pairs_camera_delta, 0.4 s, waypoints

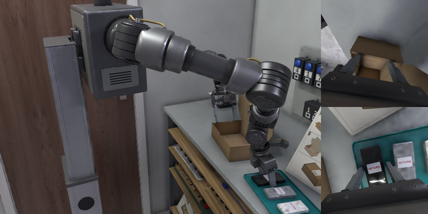R 404 267 1105, 32 85 42, 20 37 -91, 66. L 321 59 1426, 11 99 -9, 99 -9 14, 80. Base. Camera 707, -4 -92 -39

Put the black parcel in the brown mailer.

R: position x=+2 y=+0 z=+1 rotation rx=+0.0 ry=+0.0 rz=+0.1 grip=-6 | L: position x=+0 y=+6 z=+2 rotation rx=+0.3 ry=+0.0 rz=+0.3 grip=+1 | base forward=+0 left=+0 turn_left=+0.0
